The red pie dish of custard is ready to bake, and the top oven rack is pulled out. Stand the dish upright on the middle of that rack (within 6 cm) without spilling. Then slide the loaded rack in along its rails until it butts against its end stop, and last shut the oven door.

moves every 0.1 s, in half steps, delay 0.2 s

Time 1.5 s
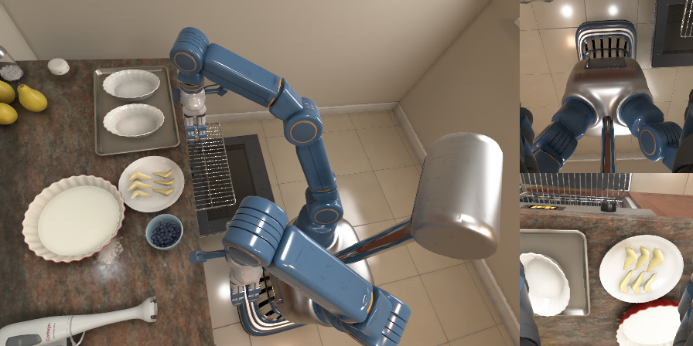C562 R478662371500600500523500403115t500428616i515570617m485570617e548637356 L511644271500600500477500597115t500572616i515429617m485429617e572630246

hold
R500496500 L500496500
R500488500e500488500 L500488500e500488500
R500476500e502474501 L500476500e501474498
R503464500e503462500 L503464500e503462497
R503456500e498460499 L503456500e499460502
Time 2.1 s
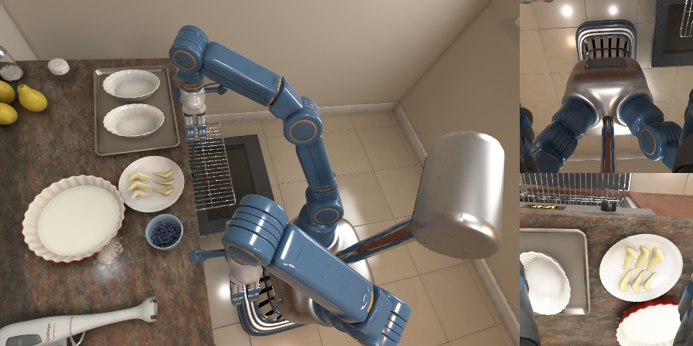C562 R477660371500600500523500403115t500428616i515570617m485570617e548635356 L511642271500600500477500597115t500572616i515429617m485429617e572627246

R500446500e493462499 L500446500e496460510
R499450502e493460499 L500448500e498458509
R502454501e498458499 L502454501e502456504
R501456498e500458500 L502458501e500458500
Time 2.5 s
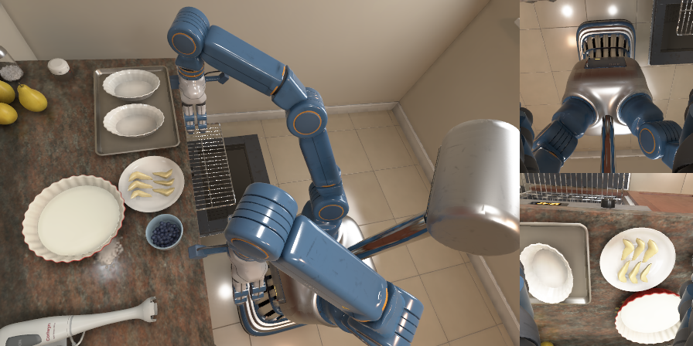C562 R477649371500600500523500403115t500428616i515570617m485570617e547626356 L511631271500600500476500597115t500572616i515429617m485429617e572618247

R501456498e500458500 L500458500e500458497
R502460501e500458500 L498458499e500458497
R502460501e501458498 L500458500e501458498
R500458500e500458500 L502458501e501458498
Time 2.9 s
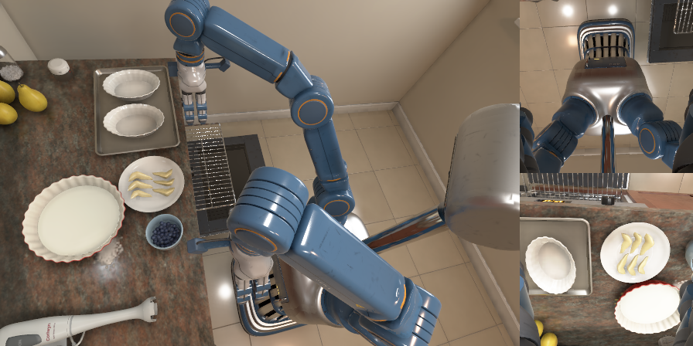C562 R478639371500600500523500403115t500428616i515570617m485570617e547616356 L511621271500600500476500597115t500572616i515429617m485429617e572609247

R500454500e500458500 L502456501e502458501
R500454500e500458500 L500456500e502456501
R500458500e500458500 L500456500e501458498
R502458501e500458500 L500456500e500458497
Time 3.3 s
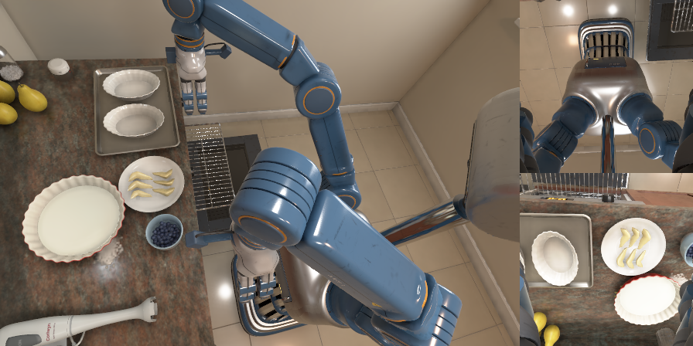C562 R477629371500600500523500403115t500428616i515570617m485570617e547606356 L511612271500600500476500597115t500572616i515429617m485429617e572599247

R503456500e501456498 L500456500e501458498
R501458498e503456500 L502460501e500458494
R500468500e506456502 L502468501e504456490
R500480500e506466502 L501480498e507466492
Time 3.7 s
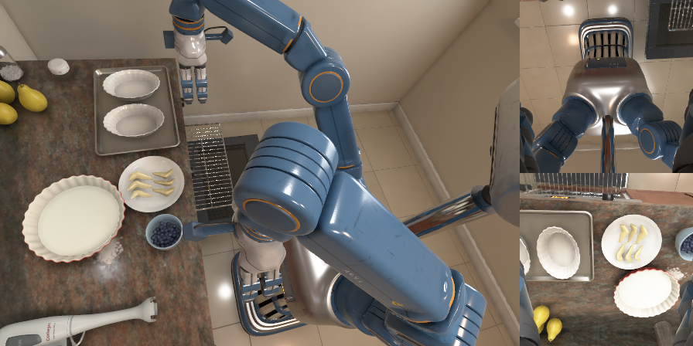C562 R478619371500600500523500403115t500428616i515570617m485570617e547597356 L511601271500600500477500597115t500572616i515429617m485429617e572590247

hold
hold
hold
hold
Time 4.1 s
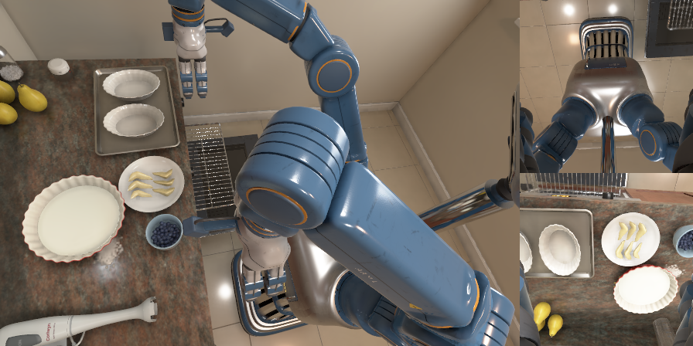C562 R478618371500600500523500403115t500428616i515570617m485570617e548592356 L511600271500600500477500597115t500572616i515429617m485429617e573585245

hold
R493510496497502503500t500501500i500497500m500497500 L489512501502498504500t500498500i500503500m500503500
R480524493493504505500t500508500i500492500m500492500 L475528502505498507500t500492500i500509500m500509500
R471534488492504506500t500512500i500488500m500488500 L462542501506498508500t500488500i500512500m500512500
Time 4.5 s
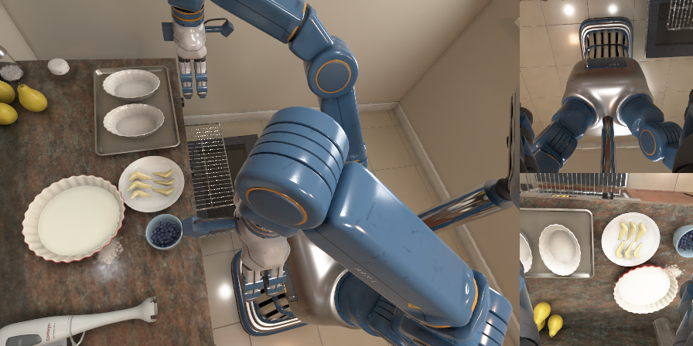C562 R477619371499600499523499403115t500428616i515570618m485570618e548592356 L510601271499600500476500597115t500572616i515430617m485430617e573585245

R465542485491504508500t500511500i500489500m500489500 L452554503506496511500t500489500i500511500m500511500
R461548484486506509500t500510499i500490499m500490499 L444564504507496514500t500489499i500510499m500510499
R456554483485508511500t500510499i500490499m500490499 L438568504508496515500t500489500i500511500m500511500
R452558482485508511500t500511500i500489500m500489500 L435572505510496516500t500489500i500511500m500511500
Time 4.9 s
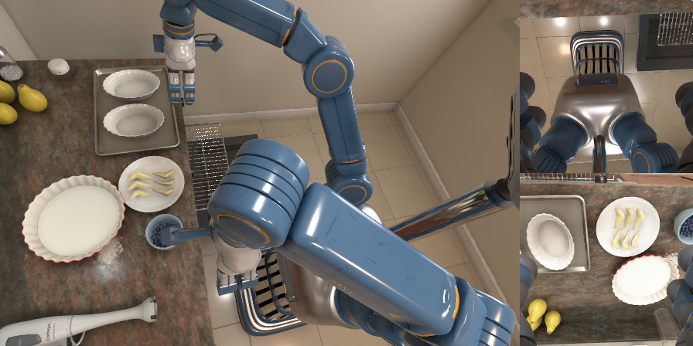C562 R468630367492599490518491402092t500442616i515556618m485556618e546594358 L498615272490599506474492596091t500558616i515444618m485444618e573585242

R450562481485508511500t500511500i500488500m500488500 L434574506510494516500t500488500i500512500m500512500
R450562478485508511500t500512500i500488500m500488500 L434574506510494516500t500489500i500511500m500511500
R450562478484508512500t500511500i500488500m500488500 L434574506508496518500t500489500i500511500m500511500
R449562479485508514500t500512500i500488500m500488500 L435574505508496518500t500488500i500512500m500512500
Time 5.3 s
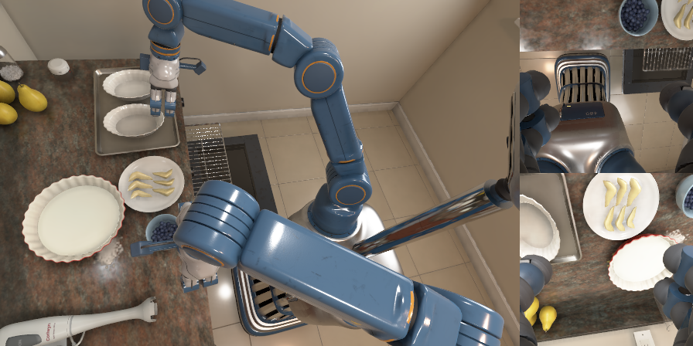C562 R458642363485597481514483402071t500452616i515546617m485546617e542597359 L485629273480597511471483594070t500547616i515455618m485455618e569587241

R450562481484508512500t500512500i500488500m500488500 L435574505510494516500t500488500i500512500m500512500
R450562481484508512500t500512500i500488500m500488500 L434574503511494518500t500488500i500512500m500512500
R449562479484508512500t500512500i500488500m500488500 L434576506511496518500t500490500i500510500m500510500
R450562478484508512500t500506498i500495499m500495499 L434576506510494516500t500493498i500505499m500505499
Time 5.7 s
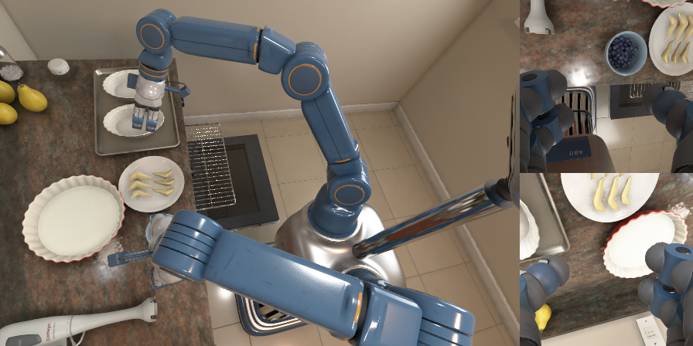C562 R445658358474591469509471405042t500467616i515532618m485532618e537602361 L469648274466592518471472591042t500533616i515468618m485468618e562591241

R450562478485508511500t500502500i500498500m500498500 L432574505510494516500t500497500
R450562481485508511500t500502499i500498499m500498499 L434574503508496518500t500498499i500502499m500502499
R449562479485508514500t500509497i500493498m500493498 L435576505508496518500t500492497i500507498m500507498
R449562479485510514500t500502500i500498500m500498500 L434576506510494516500t500498500i500501500m500501500
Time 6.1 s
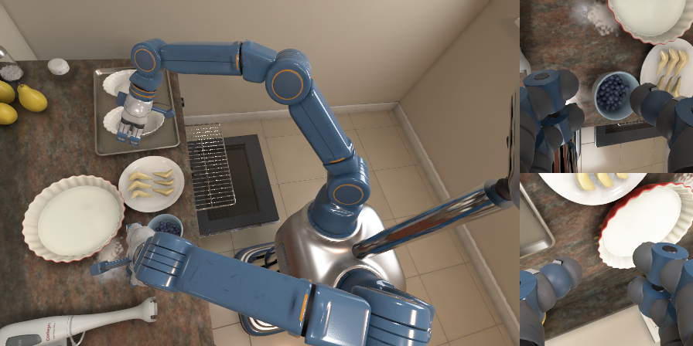C562 R435670354465586462507462408034t500471616i515528617m485528617e530610363 L456663275456587522471463588034t500528616i515472617m485472617e553598242

R447560478485508511500t500502499i500498499m500498499 L434574506510494516500t500498500i500501500m500501500
R445556478486508509500t500506498i500494498m500494498 L431572503510494516500t500494497i500505498m500505498
R444552476488506511500t500500501i500499500m500499500 L428570504510496516500t500501500i500500501m500500501
R445546478489506509500t500504499i500497499m500497499 L428564501508496515500t500496498i500504499m500504499
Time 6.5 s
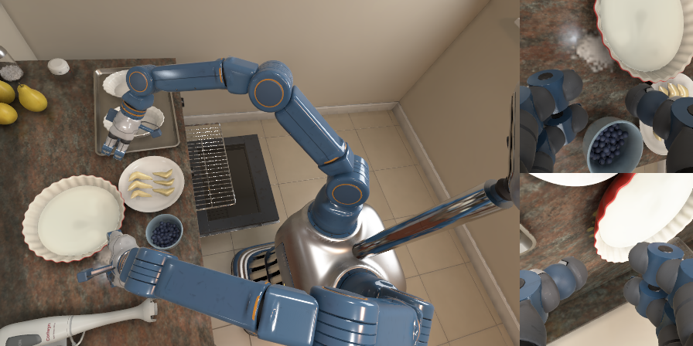C562 R423684349456578455505452412026t500475614i515524616m485524616e522622364 L441680276445580525472454584027t500525615i515475616m485475616e542610243

R446538480491504508500t500496502i500503502m500503502 L428556498507496514500t500503502i500499501m500499501
R453532481493504505500 L432546496506496511500t500500501i500501500m500501500
R459526483496504505500 L440536496503498508500t500497499i500503499m500503499
R468518485496502505500t500498501 L456526496502498507500t500502501i500499501m500499501
